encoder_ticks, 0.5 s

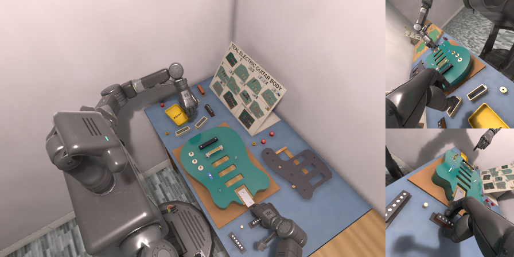R joints 47 58 -70 93 102 -55 -69, 393 -234 849, 0 0 -100, 4 100 0, 30, tips 15 24 124, 23 69 125, 6 69 126, -10 40 66, -21 39 59. L joints 29 58 -23 93 99 -92 -76, 386 333 958, 0 0 -100, 9 100 0, 6, tips 15 -32 125, 15 -62 126, 6 -43 74, -10 -40 66, -21 -39 59. Torso joints 379. Base. Camera 126 -319 1890, 21 50 -84, 86 -51 -9
2583,2704,1248,3109,3214,1424,1267,30,15,24,124,23,69,125,6,69,126,-10,40,66,-21,39,59,2380,2705,1782,3104,3169,1003,1182,6,15,-32,125,15,-62,126,6,-43,74,-10,-40,66,-21,-39,59,379,0,0,2048

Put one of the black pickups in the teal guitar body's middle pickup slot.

2582,2705,1248,3109,3213,1424,1266,19,15,30,124,23,65,125,6,63,126,-10,41,66,-21,39,59,2380,2705,1782,3104,3169,1003,1182,6,15,-32,125,15,-62,126,6,-44,74,-10,-40,66,-21,-39,59,379,0,0,2048
